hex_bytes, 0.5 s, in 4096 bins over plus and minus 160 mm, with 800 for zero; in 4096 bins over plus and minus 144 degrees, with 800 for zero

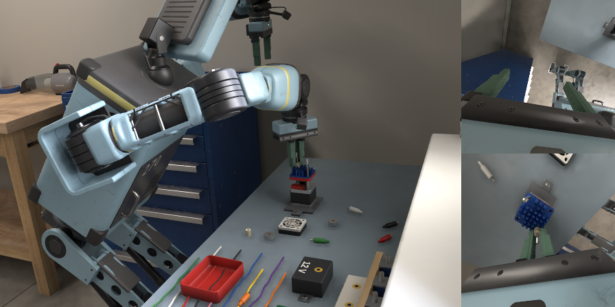R 137 487 1283, 0 100 0, -94 0 -33, 11. L 84 257 1657, 0 100 0, -33 0 -94, 110. Base. Camera 599, -3 33 94, 100 9 0

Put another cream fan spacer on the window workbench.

8DB88B50F8008007BFEE0800800800800800800000800800800
